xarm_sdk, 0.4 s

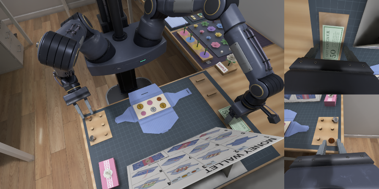R 354 -302 26, 78 11 -62, 13 -99 0, 34. L 649 302 40, 0 0 -100, -2 -100 0, 85. Base. Camera 799 -152 694, -54 16 -82, 38 92 -7
right.set_servo_cartesian([353.8, -302.4, 26.0, -179.6, -51.5, 7.3])
right.set_gripper_position(262)
left.set_servo_cartesian([649.0, 301.9, 39.6, 179.9, 0.1, -0.9])
left.set_gripper_position(654)
base.move(0.0, 0.0, 0.0)

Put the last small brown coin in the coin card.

right.set_servo_cartesian([360.2, -301.0, 21.8, -180.1, -53.8, 7.7])
left.set_servo_cartesian([649.2, 302.1, 39.3, 179.9, 0.1, -0.9])
base.move(-0.1, -0.3, 0.0)
